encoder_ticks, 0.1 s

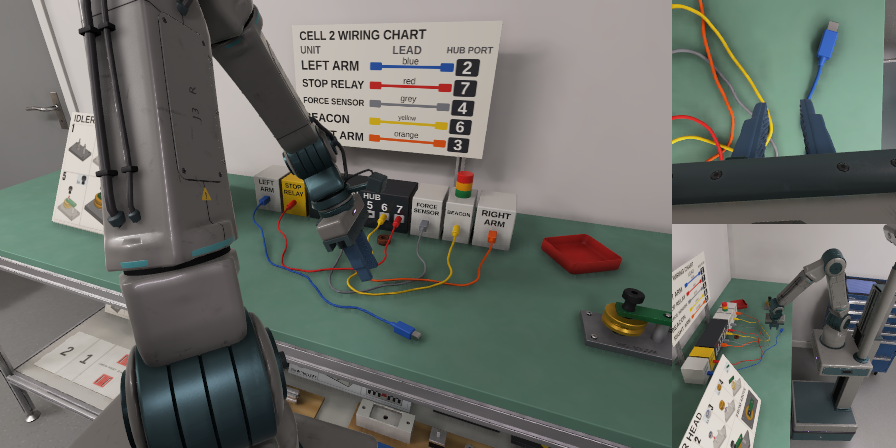R joints -43 20 -40 129 -21 39 111, 435 -44 81, 2 -43 -90, -100 -1 -2, 29. Torso joints 482. Base. Camera -127 -187 468, 84 30 -46, 32 -95 -2
1564,2277,1598,3511,1812,2487,3313,29,482,0,0,2048

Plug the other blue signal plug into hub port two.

1593,2272,1570,3533,1837,2496,3342,29,482,0,0,2048
